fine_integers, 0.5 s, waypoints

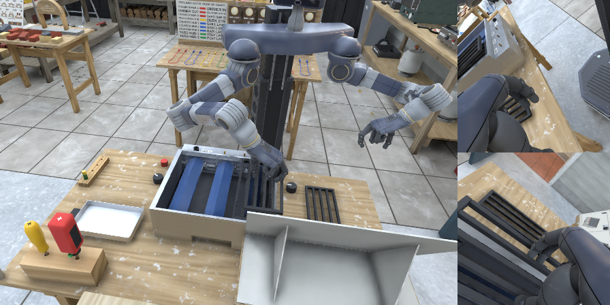R 504 -224 173, 0 0 -100, 34 94 0, 52, tips 15 13 124, 25 80 125, 7 80 125, -10 42 56, -22 42 51. L 400 218 172, 0 0 -100, 34 94 0, 66, tips 15 -6 125, 24 -87 126, 6 -87 125, -10 -40 66, -21 -39 60. Base. Camera 1122 -487 761, -77 18 -61, 19 98 4
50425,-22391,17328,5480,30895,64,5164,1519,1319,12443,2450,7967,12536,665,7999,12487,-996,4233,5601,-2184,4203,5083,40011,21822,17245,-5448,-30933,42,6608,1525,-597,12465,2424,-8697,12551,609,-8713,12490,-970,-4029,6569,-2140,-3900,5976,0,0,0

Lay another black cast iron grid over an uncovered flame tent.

47457,-33886,16706,5486,30926,-11,3698,1833,5282,11293,2255,5965,12141,593,6119,11951,-1004,4249,5568,-2133,4167,5083,39974,21810,17231,-5449,-30937,27,6626,1540,-597,12462,2422,-8713,12550,606,-8728,12492,-971,-4032,6583,-2086,-3899,5923,1,-18,-2
